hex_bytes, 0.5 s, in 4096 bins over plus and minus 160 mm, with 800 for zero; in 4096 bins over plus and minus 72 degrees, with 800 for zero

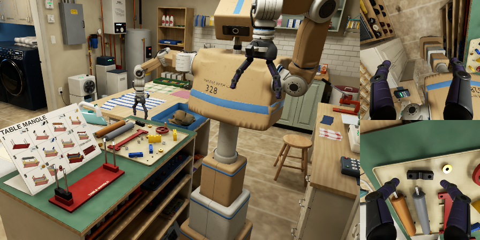R -246 650 1648, 0 100 0, 76 0 -65, 90, tips 0 -54 146, 0 53 147. L 242 204 778, 0 100 0, -79 0 62, 126, tips 0 75 146, 0 -74 147. Base. Camera 725, 2 38 93, 100 -4 0

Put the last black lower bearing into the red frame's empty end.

7D87F898A7FE8037F24698008008008008008008017FC801800800800000800800800800800800800800800
